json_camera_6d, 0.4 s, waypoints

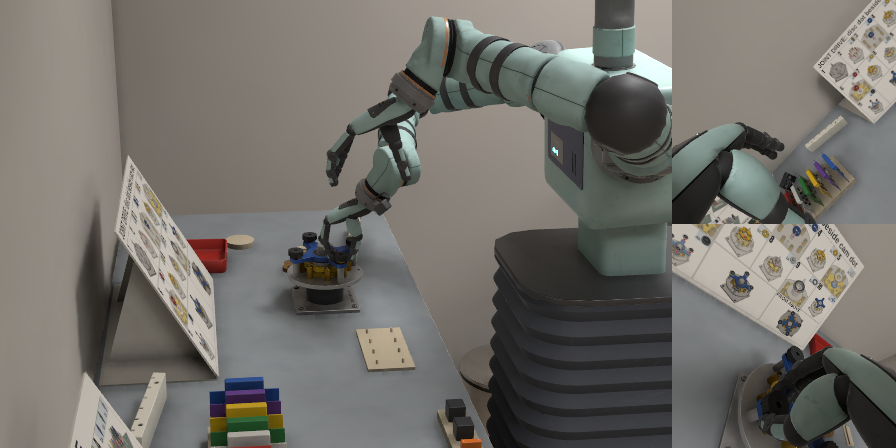R 9 56 2040, -1 94 34, -94 -12 31, 21, tips 13 23 104, 18 56 105, 3 56 104. L 46 -67 1530, -1 94 34, 99 -3 11, 81, tips 13 10 103, 18 -89 104, 3 -90 105. Base. Camera 859, 0 -94 -34
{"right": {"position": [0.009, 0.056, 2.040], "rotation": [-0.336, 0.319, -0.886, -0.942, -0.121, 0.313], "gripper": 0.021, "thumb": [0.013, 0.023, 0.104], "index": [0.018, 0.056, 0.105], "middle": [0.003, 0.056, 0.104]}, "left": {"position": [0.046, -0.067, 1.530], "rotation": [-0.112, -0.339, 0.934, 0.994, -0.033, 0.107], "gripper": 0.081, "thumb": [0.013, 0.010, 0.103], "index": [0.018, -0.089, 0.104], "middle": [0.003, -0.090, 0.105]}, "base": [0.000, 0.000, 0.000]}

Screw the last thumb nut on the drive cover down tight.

{"right": {"position": [0.009, 0.055, 2.040], "rotation": [-0.043, 0.339, -0.940, -0.999, -0.012, 0.041], "gripper": 0.026, "thumb": [0.013, 0.020, 0.104], "index": [0.018, 0.058, 0.105], "middle": [0.003, 0.059, 0.104]}, "left": {"position": [0.047, -0.067, 1.531], "rotation": [-0.111, -0.337, 0.935, 0.994, -0.035, 0.106], "gripper": 0.081, "thumb": [0.013, 0.010, 0.103], "index": [0.018, -0.089, 0.104], "middle": [0.003, -0.090, 0.105]}, "base": [0.000, 0.000, -0.001]}
